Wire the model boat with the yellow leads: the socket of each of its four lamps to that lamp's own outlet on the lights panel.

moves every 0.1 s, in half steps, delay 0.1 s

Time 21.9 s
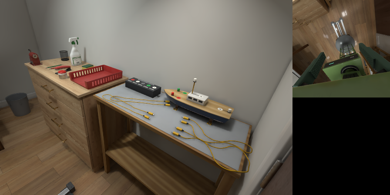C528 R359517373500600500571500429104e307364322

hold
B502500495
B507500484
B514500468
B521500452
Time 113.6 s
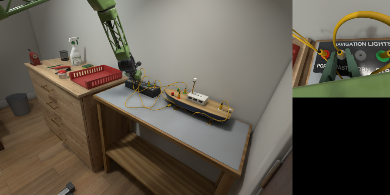C528 R491609517528570565592500460025e433462438

R496460457496508502500
R506460440492516503500
R520470432487532511500
R531488431484548521503
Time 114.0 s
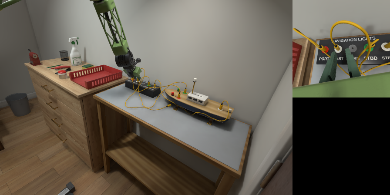C528 R492601506534575558586501449025e430452432

R536500439487556527500
R535506447493558529500
R533506453497558530500
R528506458499558530500
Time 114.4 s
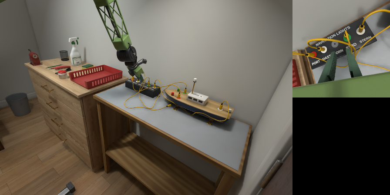C528 R498601495537584540561511421028e430449430

R525506464502554526500
R523506470502548520500
R523504470502548518503
R523504468502554518500
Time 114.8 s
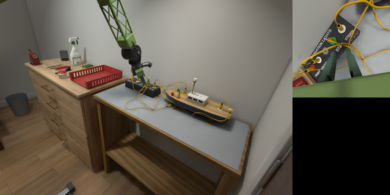C528 R503603488534590528524520405028e432450428

R523506466502558520500
R525506466504560520500
R523506466506560521500
R521506468508560521500
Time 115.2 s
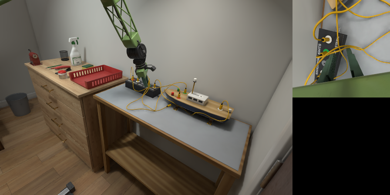C528 R508604481530594516479523405031e435451426

R521506470512560521500
R521504470514560523500
R519504470516558526500
R521504472519554528500
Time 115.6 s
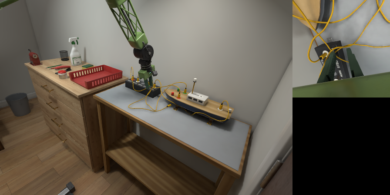C528 R512605474520597514436523426031e440454422

R518504476523550528500
R518504478527548529500
R516504479530544527500
R518504480530540525500
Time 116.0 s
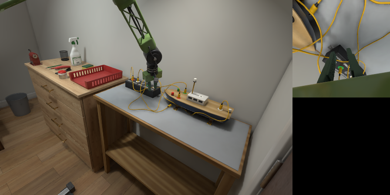C528 R516606469507596526410517459031e448456414

R518502480530540523500
R518500482530538519500
R518500482531538515500
R518500482531538513500
